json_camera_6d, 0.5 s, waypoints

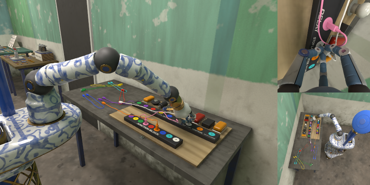R 271 150 965, 50 57 65, 65 -74 14, 5, tips 0 -8 145, 12 4 146, -11 4 146. Base. Camera 558, 1 -93 -37
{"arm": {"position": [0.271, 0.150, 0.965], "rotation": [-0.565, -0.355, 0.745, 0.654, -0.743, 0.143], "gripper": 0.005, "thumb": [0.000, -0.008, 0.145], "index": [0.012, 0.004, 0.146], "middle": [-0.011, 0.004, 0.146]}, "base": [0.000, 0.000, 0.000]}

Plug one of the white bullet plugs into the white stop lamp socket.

{"arm": {"position": [0.271, 0.157, 0.968], "rotation": [-0.565, -0.354, 0.745, 0.654, -0.743, 0.142], "gripper": 0.000, "thumb": [0.000, 0.001, 0.140], "index": [-0.004, -0.002, 0.137], "middle": [0.004, -0.002, 0.138]}, "base": [0.000, 0.000, 0.000]}
